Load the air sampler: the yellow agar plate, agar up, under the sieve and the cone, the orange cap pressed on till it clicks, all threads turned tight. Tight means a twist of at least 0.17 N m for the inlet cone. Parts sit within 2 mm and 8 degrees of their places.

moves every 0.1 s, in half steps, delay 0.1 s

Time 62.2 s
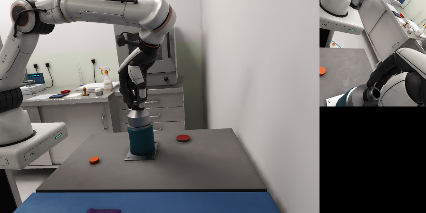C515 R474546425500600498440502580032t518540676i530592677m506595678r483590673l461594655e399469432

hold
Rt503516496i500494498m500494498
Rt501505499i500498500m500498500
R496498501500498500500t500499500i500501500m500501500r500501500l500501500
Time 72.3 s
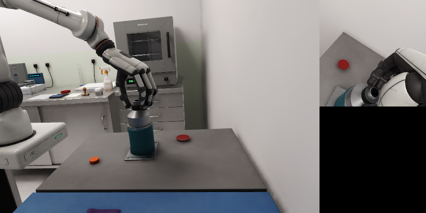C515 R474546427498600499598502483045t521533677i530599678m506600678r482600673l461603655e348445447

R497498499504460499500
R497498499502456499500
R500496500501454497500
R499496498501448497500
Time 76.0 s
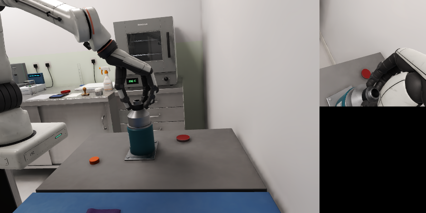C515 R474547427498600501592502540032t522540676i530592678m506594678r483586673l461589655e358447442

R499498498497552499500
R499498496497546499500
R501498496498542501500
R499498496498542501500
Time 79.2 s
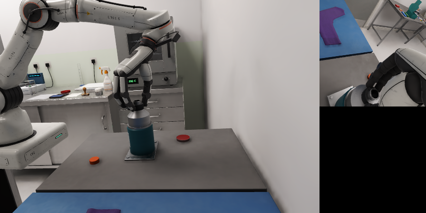C515 R475546425502600499415501447032t514538676i531590678m505592678r483586673l461589655e397465448

Rt514519496
hold
Rt507510499i499496499m500498500
R496500499503502501500t499500500i500499500m500499500
Rt499499500i500501500m500501500r500501500l500501500
R496500499503500501500t500499500i500502500m500502500r500502500l500502500
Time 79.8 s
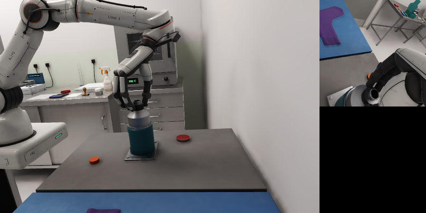C515 R475546425501600500415501448035t514536677i531591679m505593678r483586673l461589655e398465448

Rt501499500i500503500m500503500r500503500l500503500
R496500501502498499500t501498500i500503500m500503500r500504500l500504500
R498492501t503494500i500509500m500508500r500512500l500512500
R497476499t505490500i499513500m500513500r500512500l501515500
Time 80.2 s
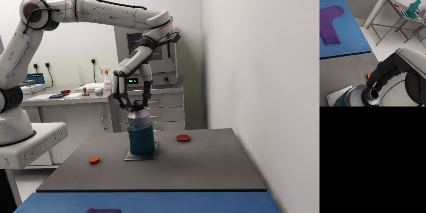C515 R475546425501600501415502447041t514533677i531595679m505596678r483591673l461594655e397465448

R497460499t505493500m500509500r500513500l500515500
R497448499t504497500r500509500
R498448501
R498458501
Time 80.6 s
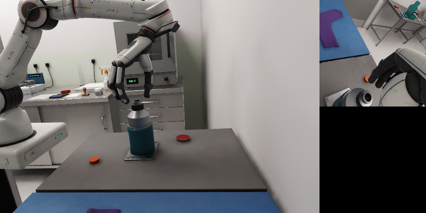C515 R475537425501600501415502447060t520525677i530607679m505607678r482606673l461611656e396464448

R498474501
hold
hold
hold
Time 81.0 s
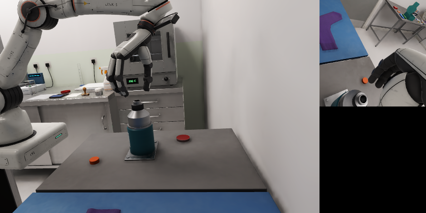C515 R475533425501600501415502447060t521525677i530607679m505607678r482608673l461611656e396464448

hold
Rt501499500i500503500m501499499
Rt500491502i498513502m501486493r500492497l501498499
Rt500477502i495527502m501468471r501472482l504477495
Rt500468499i493529499m502460446r503451449l508452474
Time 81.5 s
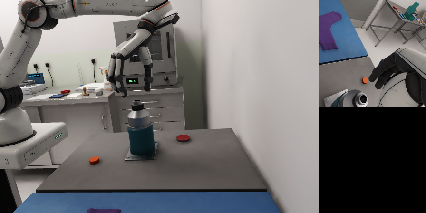C515 R475533425501600501415502447066t521519678i529617680m506596672r483601670l462608655e396464448

Rt501474497i494525495m503474441r503461437l508449444
Rt501482497m502489467r502483451l505474444
Rt500491498m501499486l501494465
Rm500500494
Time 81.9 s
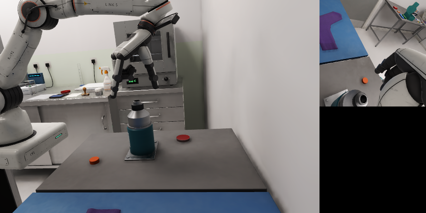C515 R475533425501600501415501447097t522486676i522648676m509561611r486556602l470554595e396464448

Rr500500497l501500497
R488498495500502500500t500510501i500495501m500500498r500502494l500501495
R470498491500510500500t500516502i500490502
R445498486500520500500t500515501i500489501r500501497l500501497
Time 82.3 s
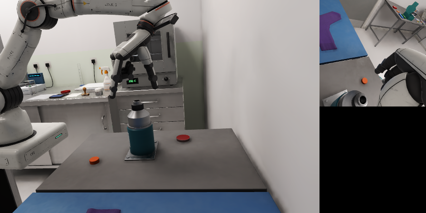C515 R473533425501600501415501448091t522491676i522644677m509562605r486557595l470555586e396464448

R420498479501528502500t500512500i500488500
R404510476499536503500t500510500i500489500
R400530475499546503500t500512500i500488500
R413558477499550504500t500512500i500487500
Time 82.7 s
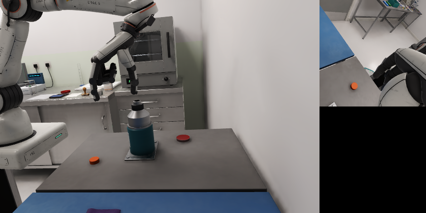C515 R456535420502600500405502469066t522508677i522628678m509562605r486557594l470556585e385457445

R431584480502548506500t500510500i500488500
R452600486502544506500t500508497i500488494
R462608491501544504500t500508491i500488486
R468606493501540502500t501510483i502488480
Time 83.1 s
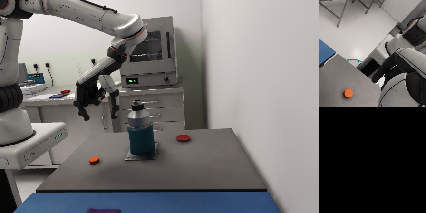C515 R443554417499600500400499505043t522521675i522610674m509562605r486557594l470556585e381455441

R472596492501536502500t500506487i500497491
R477578493503530501500t500503491i501497493
R484554495502522499500t501505495i501496497
R491530497501512497500t501503495i501498497
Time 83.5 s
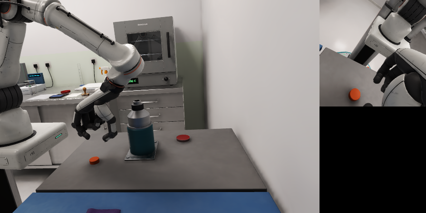C515 R437574416497600500405497530030t522530659i523601658m509562605r486557594l470556585e386459436

hold
Rt501500498
Rt500500499
hold
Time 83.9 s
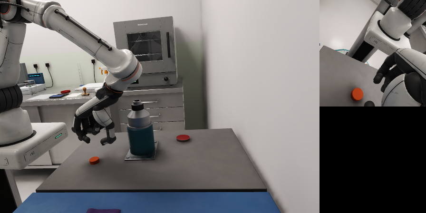C515 R437576415498600501406498534027t524533655i524600657m509562605r486557594l470556585e387459434

R495508497
R489524493
R486538490
R486548488
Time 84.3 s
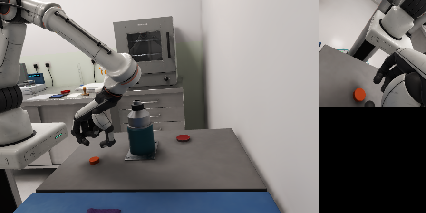C515 R436580415498600501406498534027t523533654i524600657m509562605r486557594l470556585e388460434

R486550490
R489542493500500500500
R492532496
R497524499
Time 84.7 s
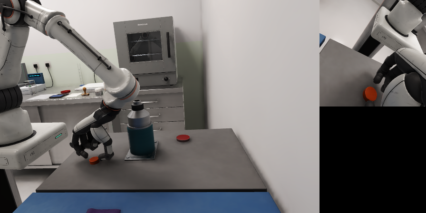C515 R433590413497600501406497533027t523533654i524600657m509562605r486557594l470556585e391463432

R498514501
hold
R498502501
Rt500500501
hold
Rt501507501i500495501
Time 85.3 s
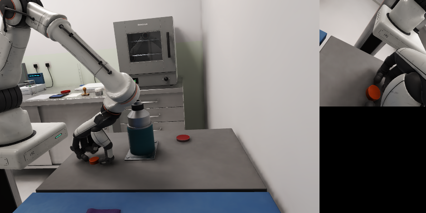C515 R433593413498600501406498534027t523533654i524600656m509562605r486557594l470556585e393464431

R498500501t501513500i501489500
Rt501512500i501488500
Rt500508500i501490500
Rt500495499i500500499
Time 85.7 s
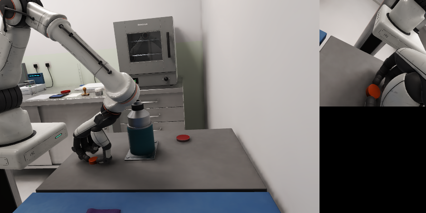C515 R433593413498600501406498534013t524542655i524592657m509562605r486557594l470556585e393464431

Rt500497498i501498498m500500497r500500497l500500497
Rt500500498i500497498m500499495r500500496l501501496
R498488501t500504499i500495499m500500495r500500496
R498466501m500500495r500500496l501501496
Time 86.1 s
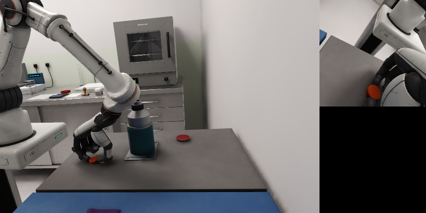C515 R433593413498600501406498533015t524540654i525591655m509561601r486557590l470556582e393464431

R505442503500490500500t501505499m500500496r500500496
R516424505500476500500m500500496r500501496l501501497
R528412510500464500500i501496499m500500496r500501496l500501497
R538402515500452500500m500500496r500501496l500501497
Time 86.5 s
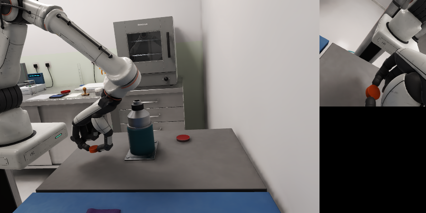C515 R436579413498600501402498522014t524541654i525590656m509562596r486558586l470557578e388460434

R543398518498446501500m500500496r500501496l500501497
R543396518498444501500
R545394517498444501500m500501497r499502498l500501497
R548400519498446501500
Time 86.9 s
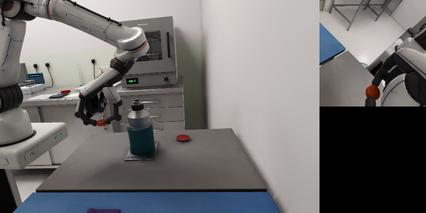C515 R445557417498600500402499482014t524541654i525590656m509562591r486559581l469559574e384456441

R562412523498450501500m500502498r499502498
R578432528498462501500
R587460529498476501500
R584484528
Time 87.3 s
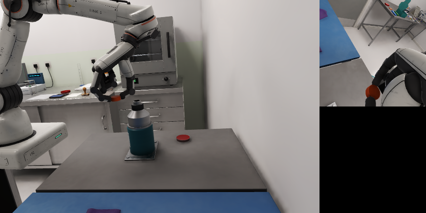C515 R460540422498600499412498452015t524541654i525590656m509564589r485560579l469559572e385457446

R566504523
R543518516
R519518507
hold
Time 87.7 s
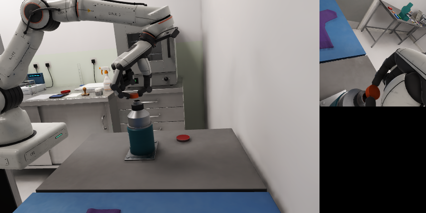C515 R473542426497600498414496450015t524541654i525590656m509564589r485560579l469559572e398466448

R500498500
hold
hold
R504504499
R508510498502500499500
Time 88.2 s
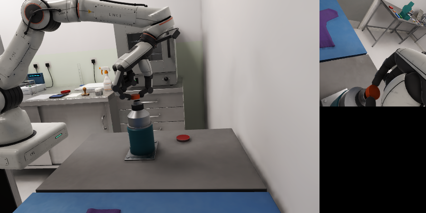C515 R473542426498600498414497450015t524541654i525590656m509564589r485560579l469559572e398466449

R506514498
R502514499
R497514499
R497512499
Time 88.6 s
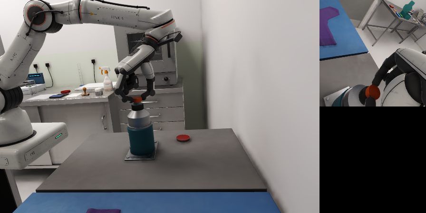C515 R475545426498600499414498450015t524541654i525590656m509564589r485560579l469559572e400468448

R497508499
hold
hold
R499500498500498500500t500502500i500498499
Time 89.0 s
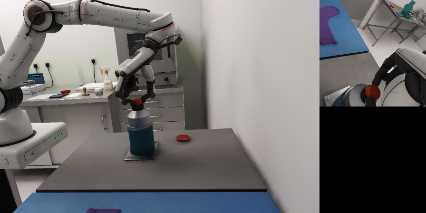C515 R475547426498600499414498450015t524541654i525590656m509564589r485560579l469559572e400468448

Rt500501500i500499500
R497498499500498500500t500499500i500501500
R497498499500498500500t500498500i500501500
R497496499500496500500t500497500i500502500
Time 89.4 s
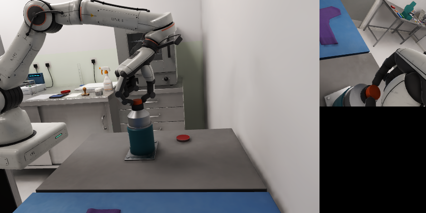C515 R475547426498600499414498448017t524540654i525592656m509564589r485560579l469559572e400467448

R498494501t500497500i500503500
R501482502499502498500t500496500i500505500m500498506r500500504l501498505
R504472505501506497500t500498500i499504500m500497510r500498505l500498505
R514478512m500498511r500497510l501497508
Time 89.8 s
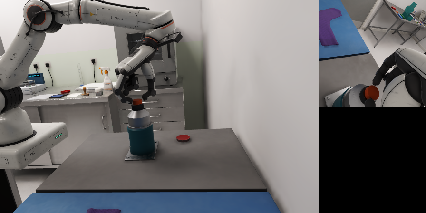C515 R475544426499600499414498448022t524536654i525596656m509562592r485560582l469558575e399467449

R524494517501502497500m500500509l500499505
R519510515501500497500m500501506r500501505l500500504
R509514508m500501504r500500503l501500502
R501516502r500500503l501500502
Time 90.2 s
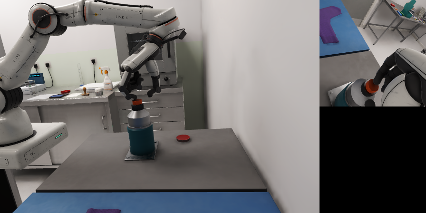C515 R479544429500600500414500450022t524535654i524597655m509562604r486558591l469556581e403470449

R501524502l501500502
R501528502r500499502l501500502
R501532502i500501504
R503532501i499501506l501499501
